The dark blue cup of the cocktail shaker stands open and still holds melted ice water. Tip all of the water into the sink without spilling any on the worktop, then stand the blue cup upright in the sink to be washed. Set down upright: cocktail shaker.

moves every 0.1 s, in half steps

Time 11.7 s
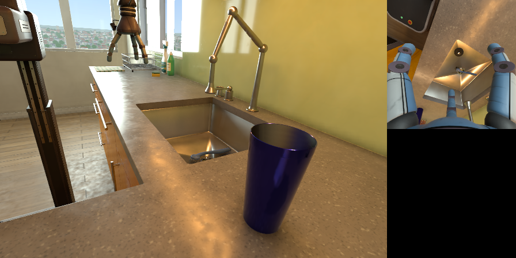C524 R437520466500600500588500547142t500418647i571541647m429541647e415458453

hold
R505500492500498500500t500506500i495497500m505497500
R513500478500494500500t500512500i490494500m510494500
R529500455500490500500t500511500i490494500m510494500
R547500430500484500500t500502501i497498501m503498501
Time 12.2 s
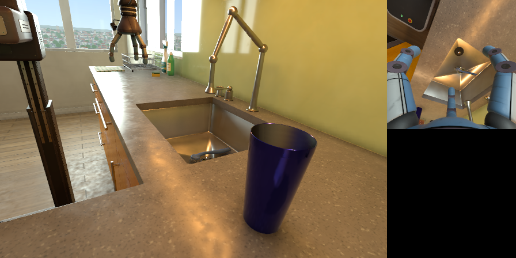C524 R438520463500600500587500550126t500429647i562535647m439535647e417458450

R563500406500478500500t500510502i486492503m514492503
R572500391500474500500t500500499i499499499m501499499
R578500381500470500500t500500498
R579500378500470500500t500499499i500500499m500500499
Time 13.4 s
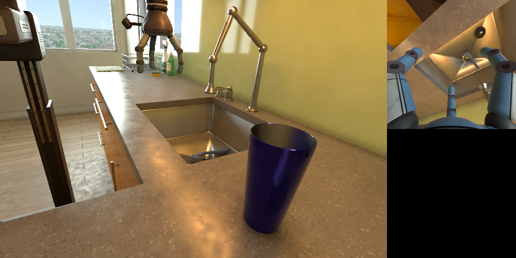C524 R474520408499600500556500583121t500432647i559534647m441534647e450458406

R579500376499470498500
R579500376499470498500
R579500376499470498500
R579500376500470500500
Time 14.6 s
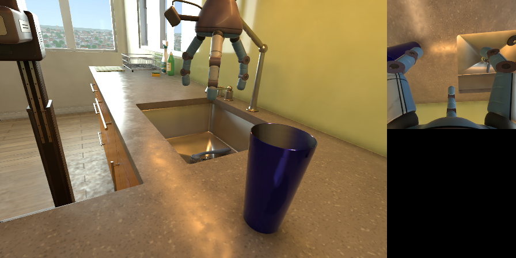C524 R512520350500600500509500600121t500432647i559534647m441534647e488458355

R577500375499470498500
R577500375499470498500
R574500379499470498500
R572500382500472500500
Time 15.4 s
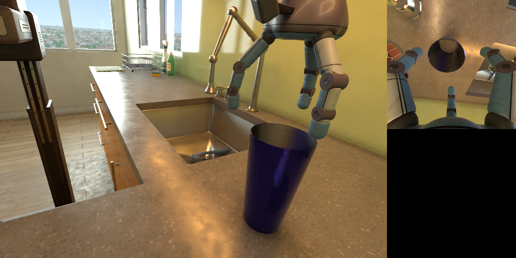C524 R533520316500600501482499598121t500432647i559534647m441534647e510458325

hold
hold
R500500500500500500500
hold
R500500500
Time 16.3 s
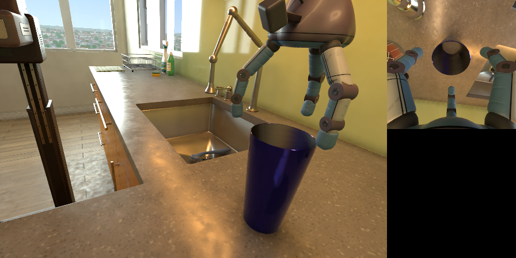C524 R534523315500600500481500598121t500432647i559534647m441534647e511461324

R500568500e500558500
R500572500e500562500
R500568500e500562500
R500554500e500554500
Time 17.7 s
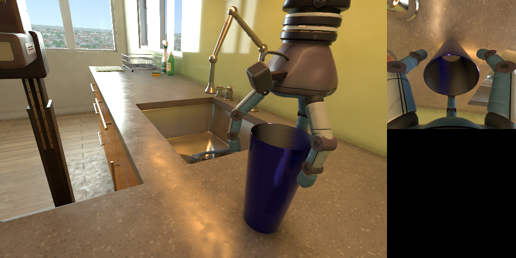C524 R533536314500600500481500598107t500439647i554531647m446531647e510475323

Rt500501500
Rt500503500i497498500m503498500
Rt500505500i497498500m503498500
Ri497498500m503498500
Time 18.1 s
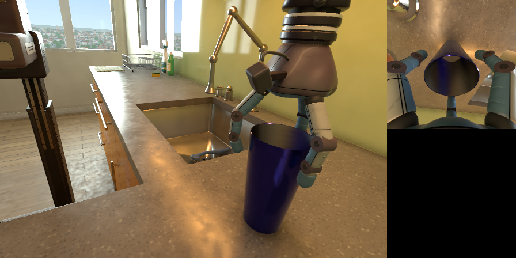C524 R533536314500600500481500598100t500441647i550528647m450528647e510475323

Rt500503500i496498500m503498500
Rt500503500i496498500m504498500
Rt500503500i496498500
Rt500503500i496498500m504498500
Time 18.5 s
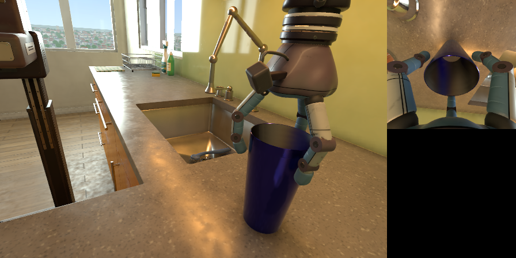C524 R533536314500600500481500598090t500446647i545526647m454526647e510475323

Rt500503500i496498500m504498500
Rt500503500i496498500m504498500
Rt500504500i496498500m504498500
Rt500505500i496498500m504498500
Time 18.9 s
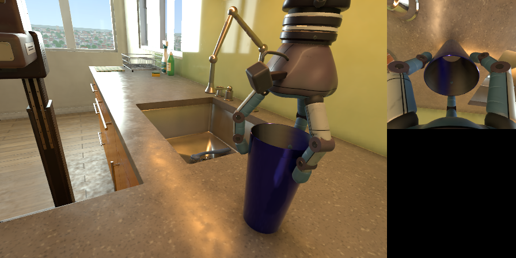C524 R533536314500600500481500598082t500450647i542524647m458524647e510475323

Rt500505500i500500499m500500499
Rt500505500
Rt500508499i488493498m512493498
Rt500517496i475486494m525486494
Rt500525494i466481489m534481489
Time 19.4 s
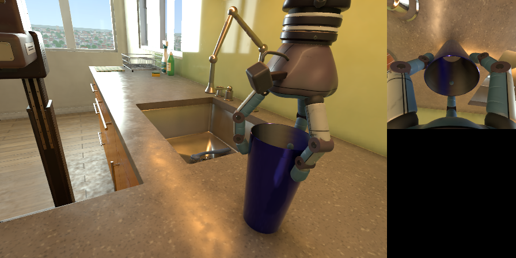C524 R533536314500600500481500598078t500453647i540523646m459523646e510475323

hold
Rt500524494
hold
hold
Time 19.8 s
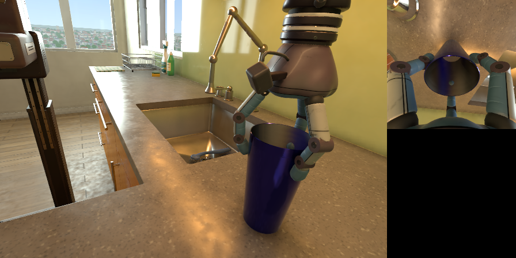C524 R533536314500600500481500598077t500454646i540523646m459523646e510475323

R500494500
R500482500e500482500
R500464500e500466500
R498452501e500452500
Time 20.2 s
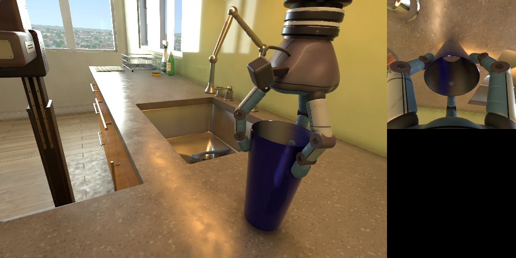C524 R533535314500600500481500598077t500454646i540523646m459523646e510473323

R498448501e498450501
R498460501m533484489e498464501
Re500480500
hold
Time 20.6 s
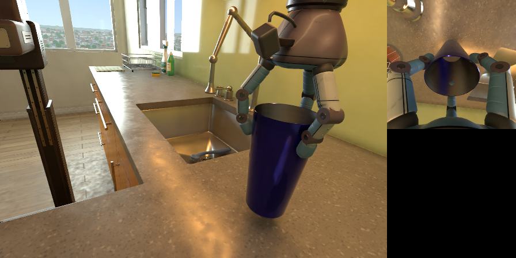C524 R533527314500600500481500598077t500454646i540523646m459523646e510466323

hold
hold
R492500514500498500500
R485500533
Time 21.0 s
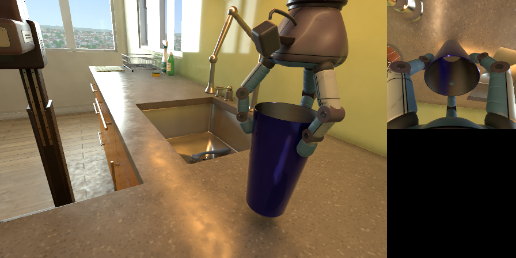C524 R533527314500600500480500598077t500454646i540523646m459523646e509466323

R474500565500494500500
R464498592500492500500
R454498614500490500500
R449498629500490500500
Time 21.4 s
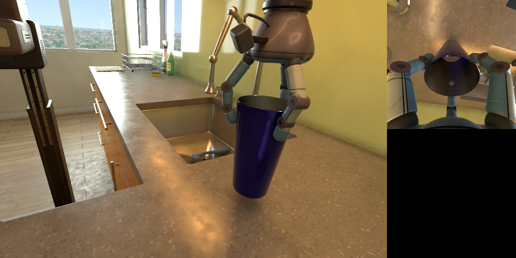C524 R528527326500600500477500597077t500454646i540523646m459523646e504466334

R445500638500488500500i467483489
R444500641500488500500
R444500641500488500500
R446500640500488500500
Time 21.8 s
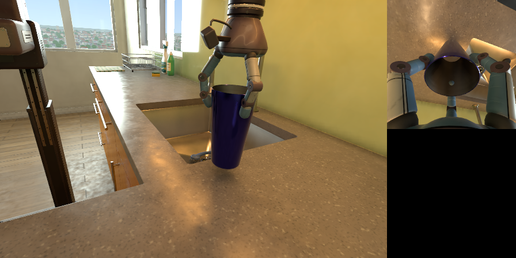C524 R520527348500600500471500596077t500454646i540523646m459523646e495466354

R451498636493488497500
R459498630486486492500
R471494615475486485500
R481488597465486481500m534485489
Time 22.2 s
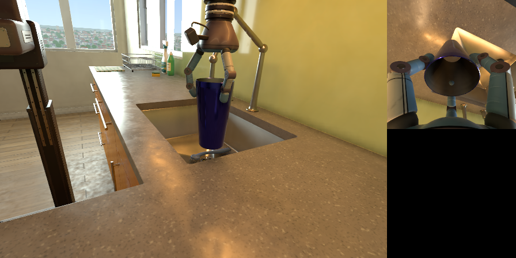C524 R513527369504600493464508593077t500454646i540523646m459523646e486466376

R490482581459486478500
R496474568456488477500
R500468563454488478500
R500462563454488478500
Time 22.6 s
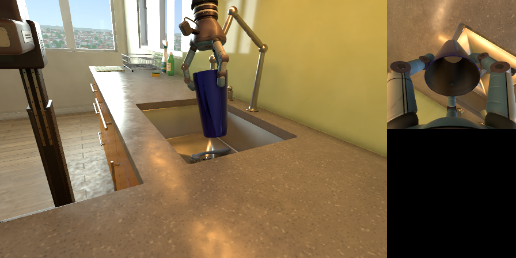C524 R512524380516594471460533586077t500455646i540523646m460524646e477466397

R498456574454488478500
R493450586455488480500
R485454600460488484500i467484489
R480460607468490489500
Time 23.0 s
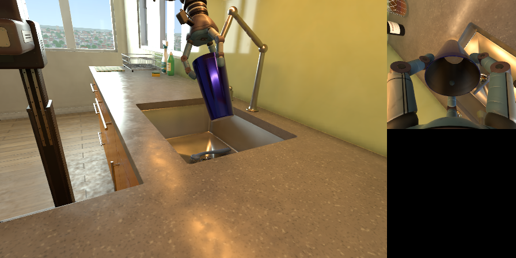C524 R512517392528583451460556572077t500455646i540523646m460524646e470466418

R479472594478492494500
R481484574
R487492545
R493496523497498499500
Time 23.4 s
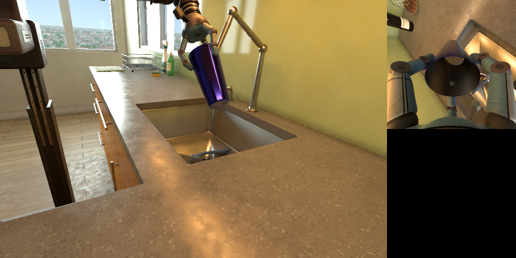C524 R509513405532577445459563565077t500455646i540524646m460525646e465466432

hold
hold
hold
hold
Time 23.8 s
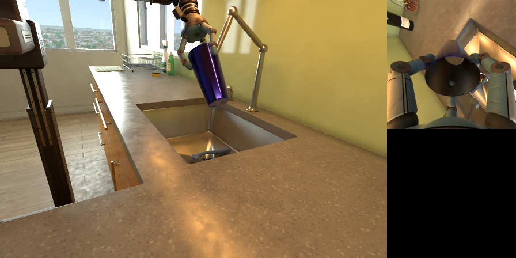C524 R509513406532577445458564565077t500455646i540524646m460525646e465466433

R500504500e499508503
R500512500e499516503
R500524500i466484489m533484490e499528503
R498538501e499540503
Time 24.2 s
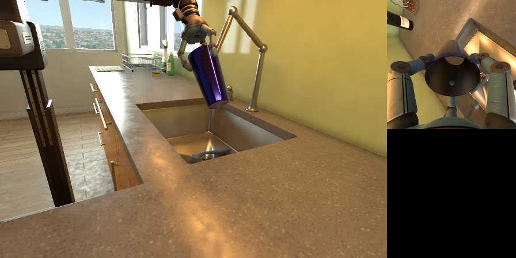C524 R509515406532577445458564565077t500455646i540524646m460525646e465467433

R498550501e500550500
R498562501497500499500e502558499
R500568500e503560498
R500570500e502562496
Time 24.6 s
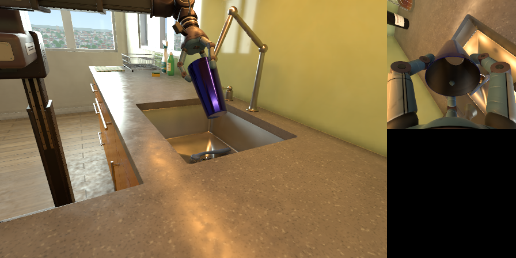C524 R509523406532577445458563565077t500455646i540525646m459525646e465476433

R499570498e501562497
R497570499e501562497
R498568501e499562498
R498568501e500562500
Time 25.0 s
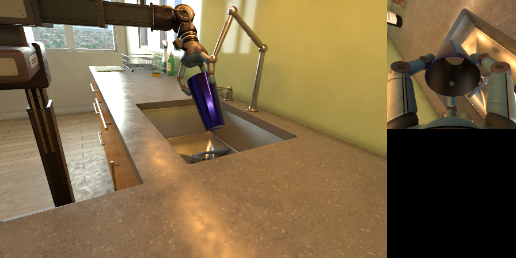C524 R509534406531578446458563565077t500455646i540525646m459525646e465486433

R500566500e500562500
R500566500e500562500
R500566500e500562500
R500568500e500562500
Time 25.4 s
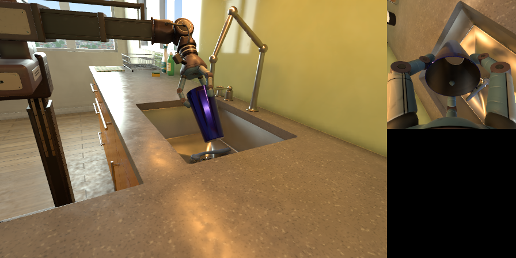C524 R509542406531578445458563565077t500455646i540525646m459525646e465496433

R498568501e500562500
R498570501e500562500
R498570501i466484489m534485489e499562498
R500568500e500562500
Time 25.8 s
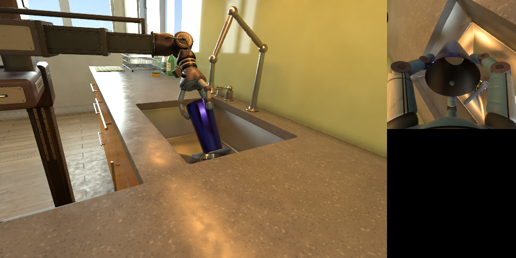C524 R509553406531578446458563565077t500455646i540525646m459525646e465506433

R500568500e500562500
R500566500e500562500
R498566501e500562500
R498562501e498562501
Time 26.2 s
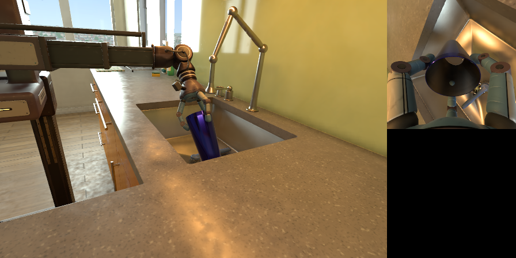C524 R509564406531578445458563565077t500456646i540525646m460525646e465516433

R498556501e496562505
R500544500e496550505
R500530500e498534501
hold
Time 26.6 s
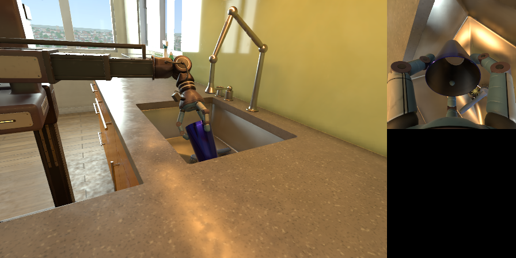C524 R509572406532577444458564564077t500456646i540525646m460525646e465524434

hold
hold
hold
R498490501495500496500
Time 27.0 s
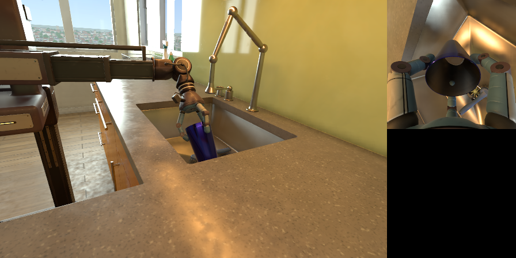C524 R509572406532577444458564564077t500456646i540525646m460525646e465525434

R497480502489500493500
R498466504481500488500
R496454505472500484500
R497442507468500482500
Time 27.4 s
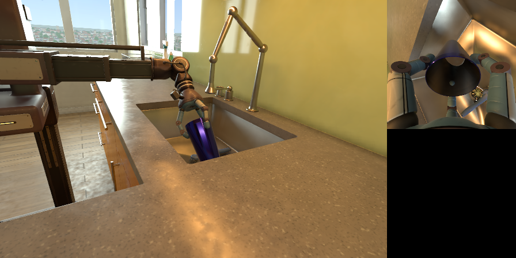C524 R509568406536570438462571559077t500456646i540525646m460525646e463525437

R494434506464500479500
R495430508463500478500
R493428509464500479500
R495430508467500480500
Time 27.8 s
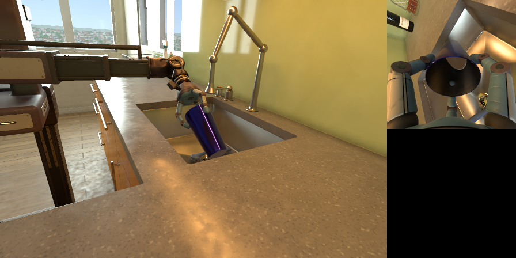C524 R508558407542553427470585544077t500456646i540525646m459525646e459525443

R495434508468500482500
R495436508471500482500
R495440508472500484500
R495442508475500485500
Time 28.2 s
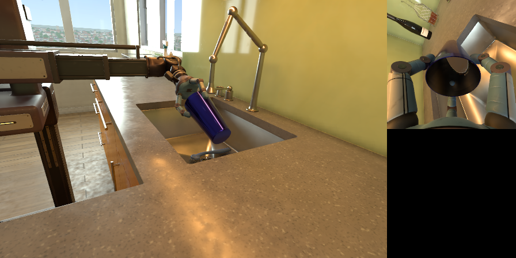C524 R508549407546539420477592532077t500456646i540525646m459525646e456525448

R495444508476500487500t500520495i466484489m535485490
R494446506476500487500
R494448506478500487500
R495450508478500487500
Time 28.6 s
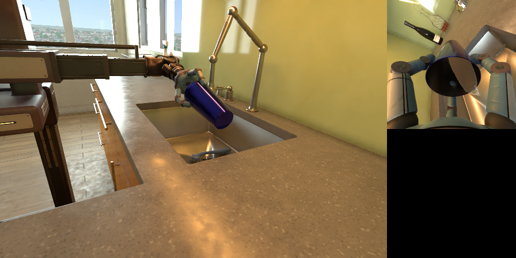C524 R507540408549523416485597518077t500456646i540525646m459526646e454525451

R495452508478500487500
R495452508478500487500
R495452508478500487500
R495452508478500487500
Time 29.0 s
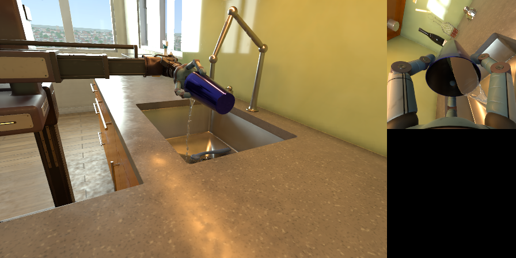C524 R507532410550511414491599508077t500456646i540525646m459526646e453525453

R495452508478500487500
R495452508479500489500
R494450506481500488500
R494450506481500488500
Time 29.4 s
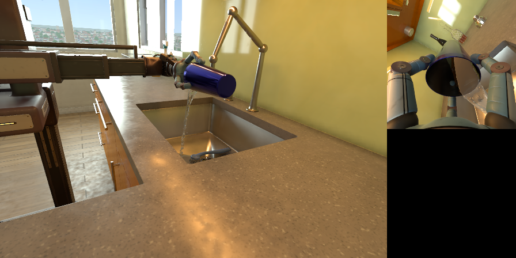C524 R506526411550500413496600498077t500456646i540525646m459526646e452526454

R495450508481500488500
R495456508481500488500
R497462507482500490500
R496470505486500492500
